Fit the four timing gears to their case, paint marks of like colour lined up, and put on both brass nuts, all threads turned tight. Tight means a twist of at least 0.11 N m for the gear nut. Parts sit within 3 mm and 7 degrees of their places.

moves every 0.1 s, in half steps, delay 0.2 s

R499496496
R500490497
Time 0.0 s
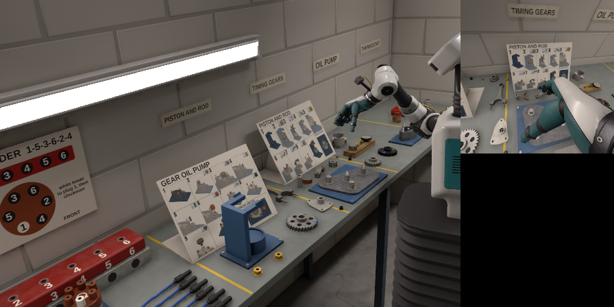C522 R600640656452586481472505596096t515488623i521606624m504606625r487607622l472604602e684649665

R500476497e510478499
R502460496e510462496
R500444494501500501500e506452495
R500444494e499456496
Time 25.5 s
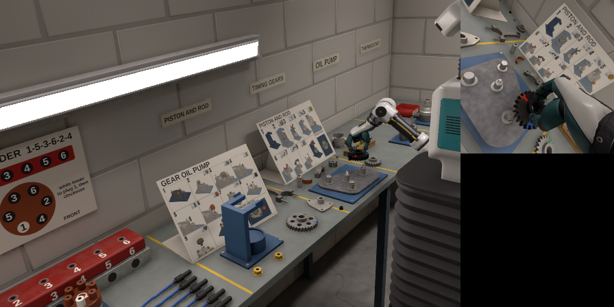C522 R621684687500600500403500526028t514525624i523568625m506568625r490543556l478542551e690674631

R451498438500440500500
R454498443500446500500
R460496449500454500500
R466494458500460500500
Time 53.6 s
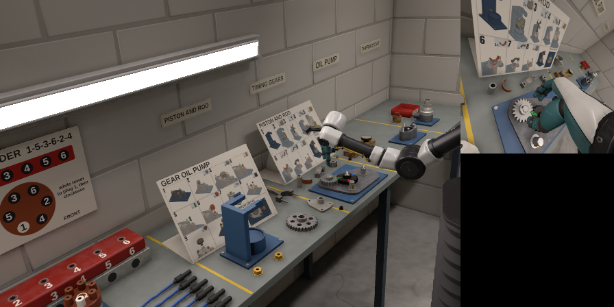C522 R583679662500600501499499600044t515517625i524577625m507577625r490541566l479540560e643658588

R462510438500432500500
R461510437500434500500
R462508438500436500500
R463508436499434498500
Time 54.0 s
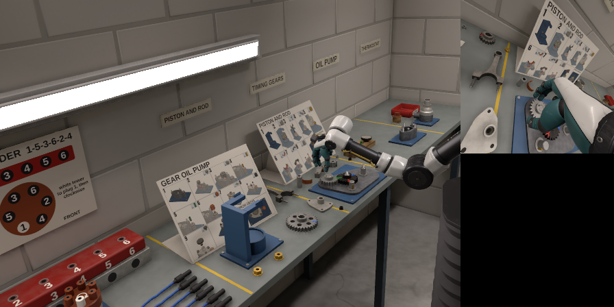C522 R575681650500600501454499589044t515517625i524577625m507577625r490541566l479540560e647663582

R461508437500432500500
R462510438500434500500
R464510437500434500500
R464508437498434501500
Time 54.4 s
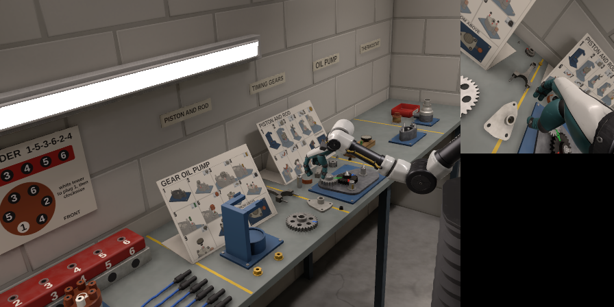C522 R567684637500600501418499558044t515517625i524577625m507577625r490541566l479540560e647664579

R462510438498434501500
R462510438500434500500
R462508438500434500500
R462508438500434500500
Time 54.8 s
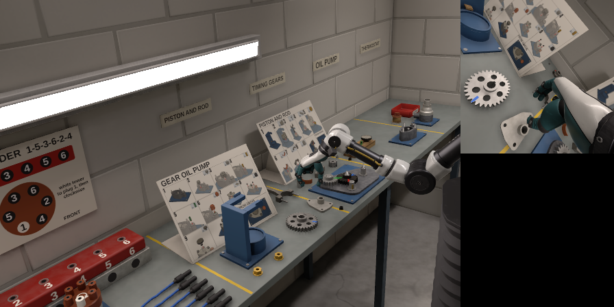C522 R559686625499600501401499515044t515517625i524577625m507577625r490541566l479540560e643662579

R462508438500434500500
R464508437500434500500
R466508440500438500500
R469506448498446501500
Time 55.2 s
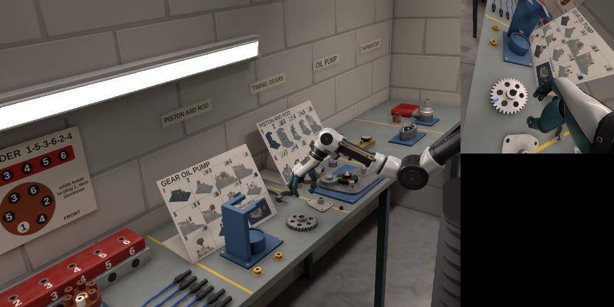C522 R551689612500600501405500468044t515517625i524577625m507577625r490541566l479540560e635656579

R481502467498466501500
hold
hold
R503496498
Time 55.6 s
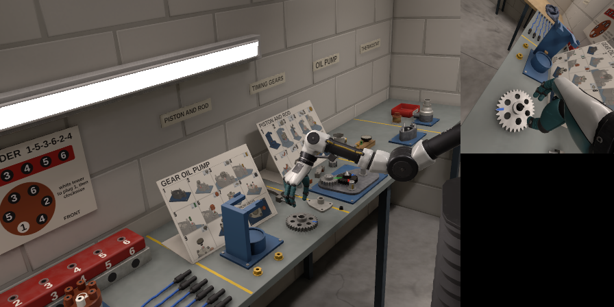C522 R545691604500600500420500440044t515517625i524577625m507577625r490541566l479540560e629649579

hold
hold
hold
hold
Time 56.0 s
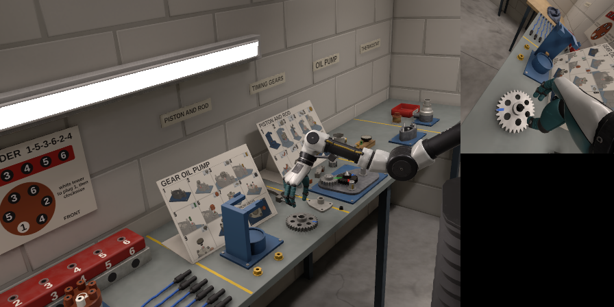C522 R545691604499600500420499440044t515517625i524577625m507577625r490541566l479540560e629650578

hold
R502498499
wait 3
R507518490502500499500
R514540482
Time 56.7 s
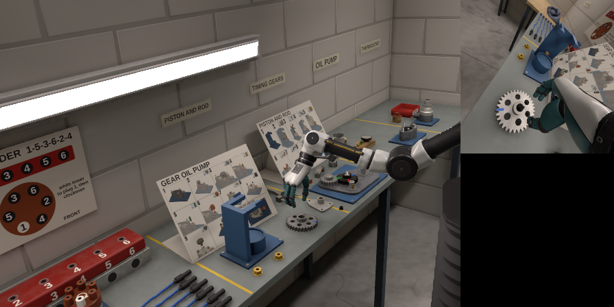C522 R545691604499600500420499441044t515517625i524577625m507577625r490541566l479540560e629650579

R515552479
R509546486
R506544491
R505536496
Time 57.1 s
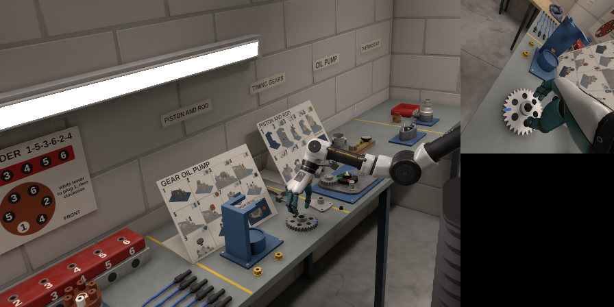C522 R548700601500600500420500440044t515517625i524577625m507577625r490541566l479540560e632654576

R502520499
R502504499
hold
hold
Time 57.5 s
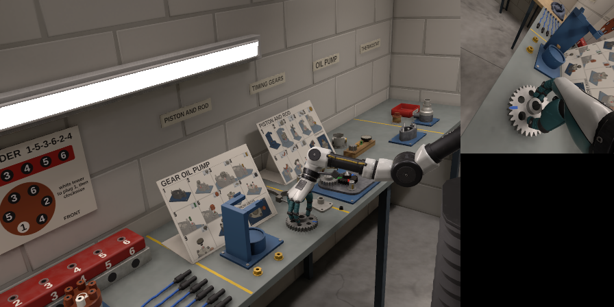C522 R548706601500600500420500440044t515517625i524577625m507577625r490541566l479540560e632654576

hold
Rt500505500i500495500m500495500
hold
Rt500505500i500495500m500495500
Rt500505500i500499500
Rt500505500m499500500
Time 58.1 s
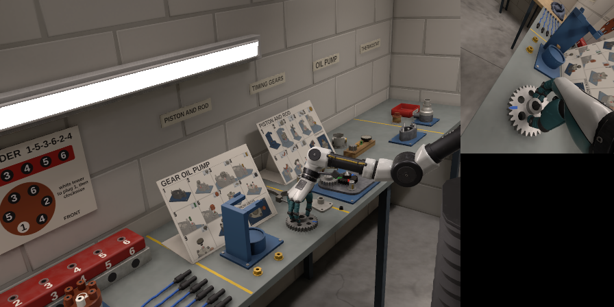C522 R548706601500600500420500440036t515521625i524573626m507573626r490541566l479540560e632654576

Rt500505500
Rt501514496i499491498m500492497r500500499l500500499
Rt503528490i498483496m500483494r500500497l500500497
Rt505538482i498477493m499478491
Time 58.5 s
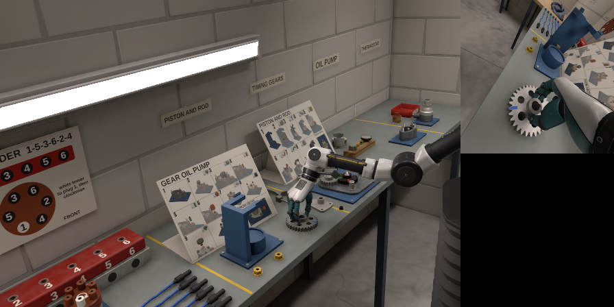C522 R548706601500600500420500440031t515526625i524573626m506572625r490541566l479540559e632654576

Rr500500497l501500497
Rt504538483i497477493m500479492r500500497
Rl501501498
Rr500500497l500501498
R500494497
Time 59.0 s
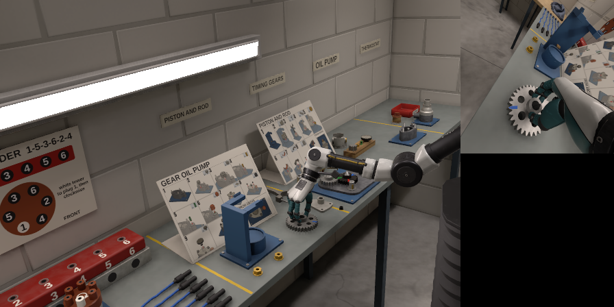C522 R548706601500600500420500441028t515527624i525571625m506570625r490540562l479540555e632654576

R502484496t504539482r500501497l500500498
R500472497
R500450497r500501497l500501498
R499428498
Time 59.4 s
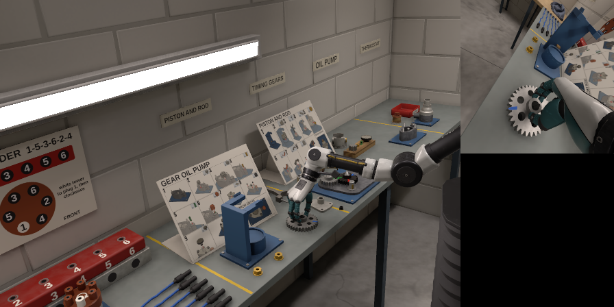C522 R548706601501600500420500441028t515527624i525571625m506570625r490541559l478541553e633655576

R497402500
R494392502r500501499
R484392519500508500500
R487410539500520500500
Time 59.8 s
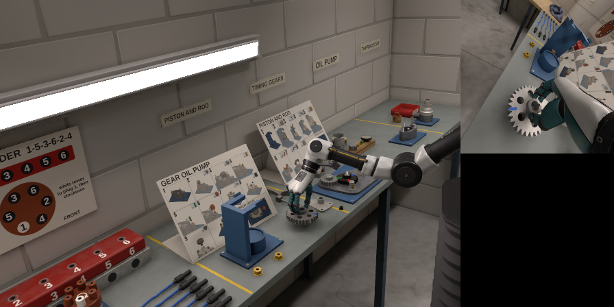C522 R548692601500600500420500441028t515527624i525570625m506570625r490542556l478542551e631653576

R518440561500538500500
R559472573500554500500
R584494577500562500500
R589496576500564500500
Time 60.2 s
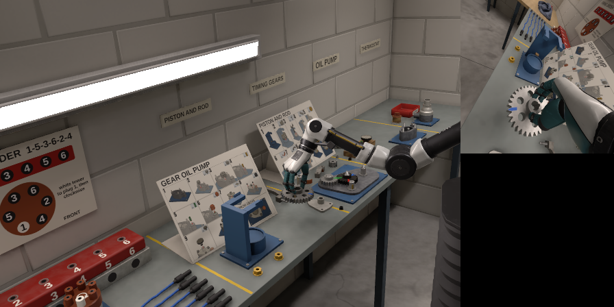C522 R548678611500600500410500456028t514527624i525570625m506570625r490542556l478542551e634653581

R587494575500562500500
R587496575500562500500
R586496576502564499500
R587498575502564499500
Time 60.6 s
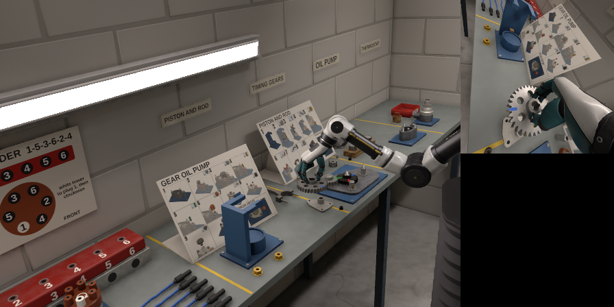C522 R567679627500600500400500500028t514527624i525570625m506570625r490542556l478542551e652663588

R586498573500562500500
R587498575500562500500
R586498576500564500500
R587498578502566499500
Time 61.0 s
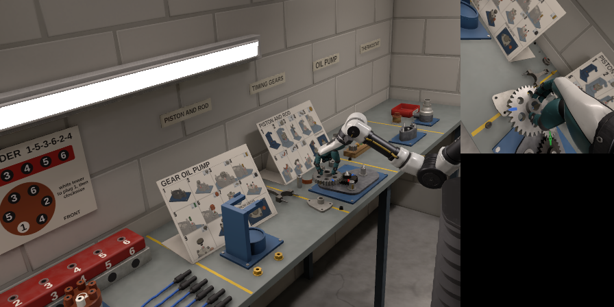C522 R584681643500600499410501543028t514527624i525570625m506570625r490542556l478542551e668666595

R587498575502564499500
R587496575502564499500
R587496575502564499500
R585498574500562500500
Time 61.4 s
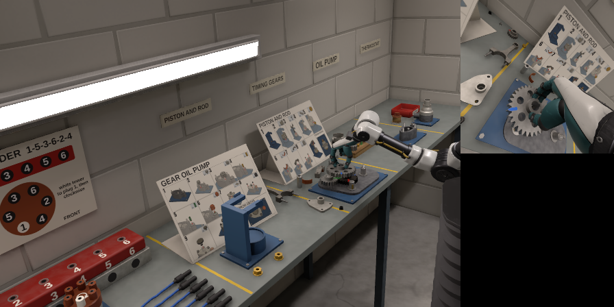C522 R602683659500600499438501579028t514527624i525570625m506570625r490542556l478542551e682664602

R581498570500558500500t506539482r500501500
R575496564502554499500
R565494554502546499500
R551494542502538499500
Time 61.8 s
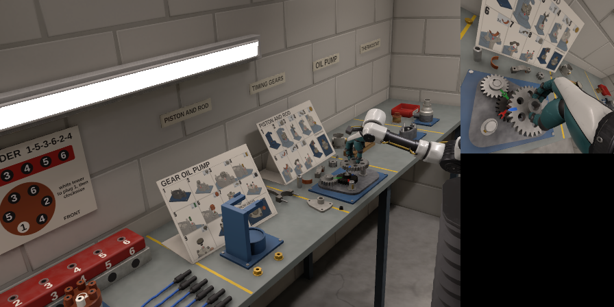C522 R619684675500600499476501597028t515527624i525570625m506570625r490543556l478542551e690659608

R531490522502522499500
hold
hold
R499490496501500502500
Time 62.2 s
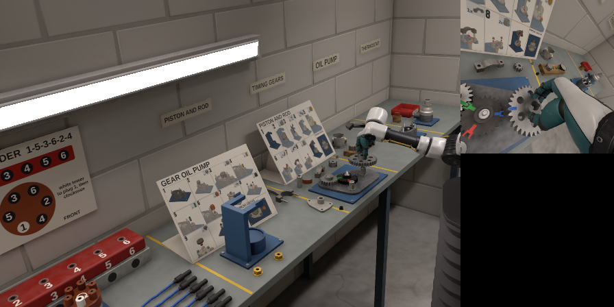C522 R628685683500600499499501600028t515527624i525570626m506570625r490543556l478542551e691657610

hold
hold
hold
hold
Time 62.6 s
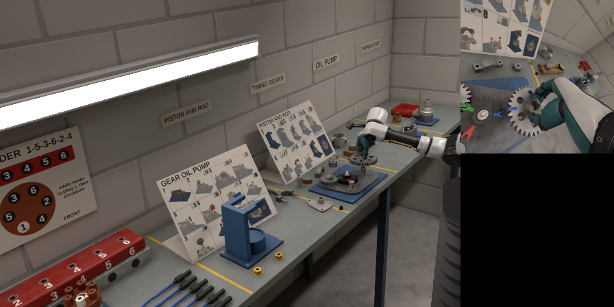C522 R628685683500600500499500600028t515527624i525570625m506570625r490543556l478542551e691657610

hold
hold
R501488494
hold
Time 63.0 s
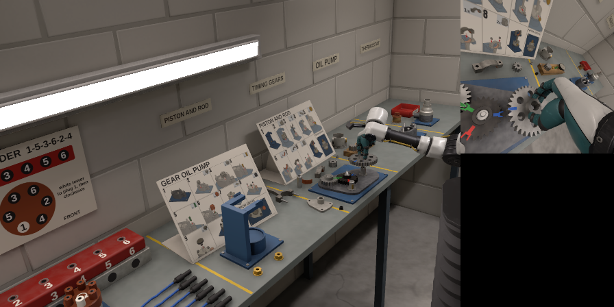C522 R628685683500600500499500600028t515527624i525570625m506570625r490543556l478542551e691657610

hold
hold
R501500494503502500500
R504514492503506500500
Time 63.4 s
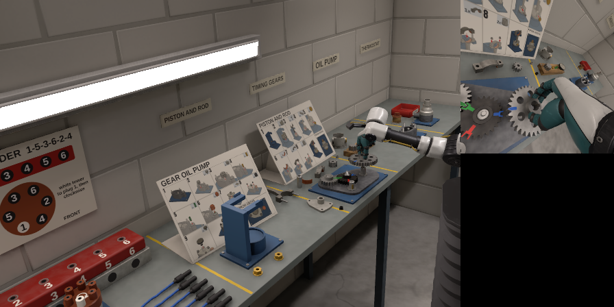C522 R628685682500600500499500600028t515527624i525570625m506570625r490543556l478542551e691657610

R503524490
R502522496
R500520497i496477492
R502516496
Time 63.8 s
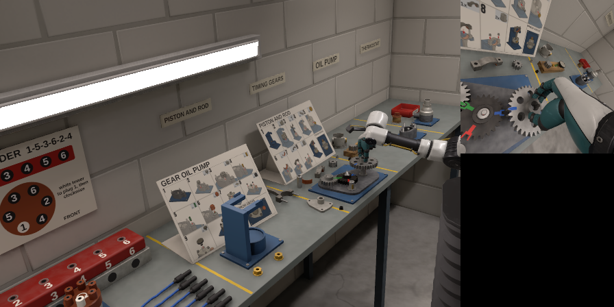C522 R628689682500600501501499600028t515527624i525570625m506570625r490543556l478542551e691660608

R502514496
R502514496
R500506497
hold
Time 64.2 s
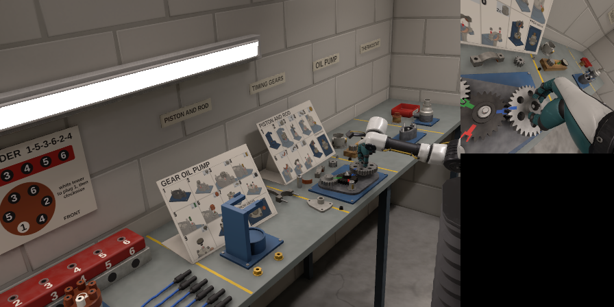C522 R628695682500600501501499600028t516526624i524571625m506569625r490543556l478542551e691661606

hold
hold
R502496496
R502504496
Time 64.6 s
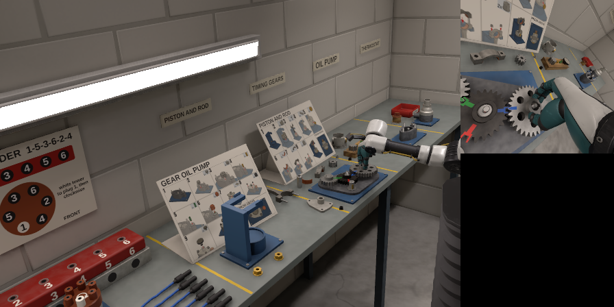C522 R628697682500600501501499600028t516526624i524571625m506569625r490543556l478542551e690661605

R502506496
R500508497t503530489i498482495m500485494
Rt500511498i499494499m500495499
Rt500499500i500501500m500501500
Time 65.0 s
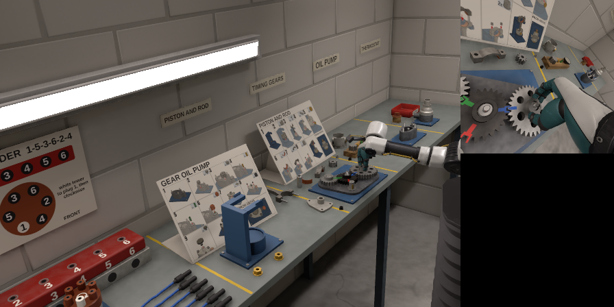C522 R628699682500600501501499600028t516526624i524571625m506569625r490543556l478542551e690662604

Rt500497500i499503500m500503500
Rt500496500i500505500m500505500
R502498496t500491499i500508499m500508499r500498503l500499501
Rt500493500i500505500m500505500r500497504l501498505
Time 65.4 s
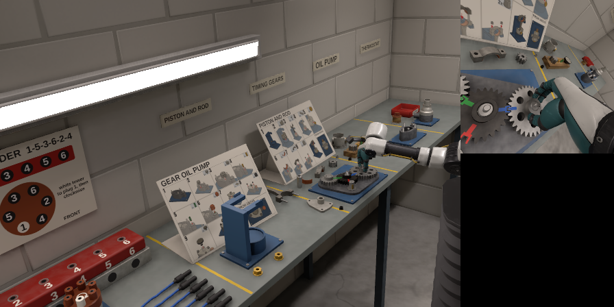C522 R628699682500600501501499600034t516523625i524573626m507572626r490543556l478542551e690662604

Rt500497500i500499500m500501500r500498506l500499504
R500492497i500497500r500499505l500499503
R500470497r500499503l500500502
R501446492504500502500r500500502
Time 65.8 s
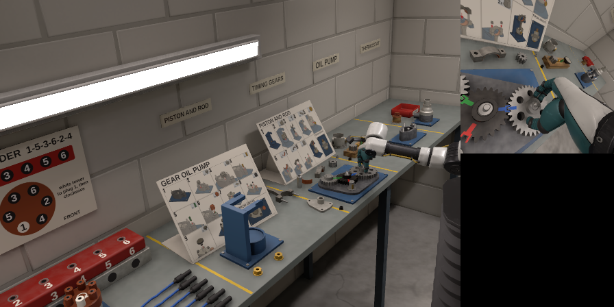C522 R628699682500600501501499600046t515516624i524577625m507577626r490540562l478540555e690662605

R513430471520498510500r500500502l500500502
R524430445535496517500
R533434423549494523500r500500502l500500502
R535440412556492526500l501499502
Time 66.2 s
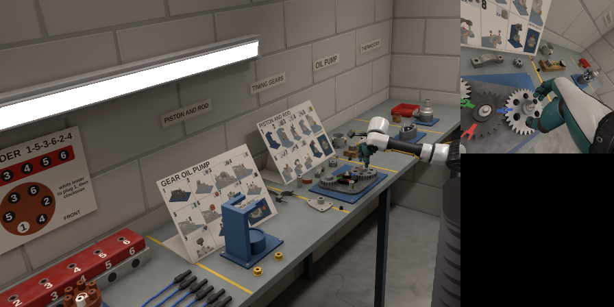C522 R630687677494599513501487599044t516517624i524576625m507577626r490540565l478540558e702660606

R534448405559492526500
R533452406560492528500
R530458416556492526500
R523466431547494520500
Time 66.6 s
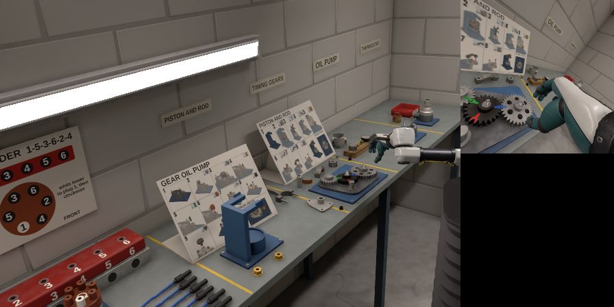C522 R636677663478586546501453588044t516517625i524576625m507577626r490540566l479539560e726659595

R514478455531496512500
R505492479
hold
R496500501500500500500
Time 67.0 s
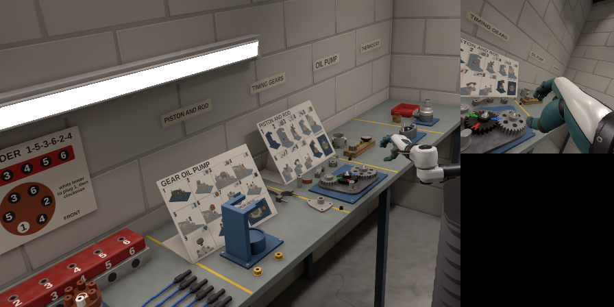C522 R640670651466566567506430572044t516517625i524576625m507577626r490540566l479539560e733659586

hold
B502498504
B506493514
B512487528
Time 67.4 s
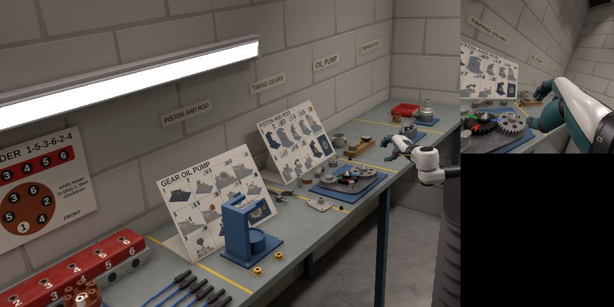C522 R640670651466566567505430571044t516517625i524576625m507577626r490540566l479539560e733659586

B518480542
B524475553
B529470563
B533467571
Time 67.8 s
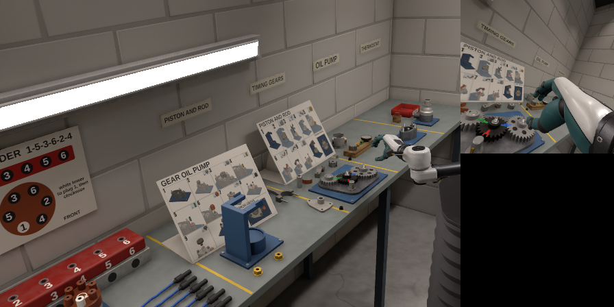C522 R625670655460566564499430572044t516517625i524576625m507577626r490540566l479539560e721659602

B535465577
B537464580
B536464580
B535465578
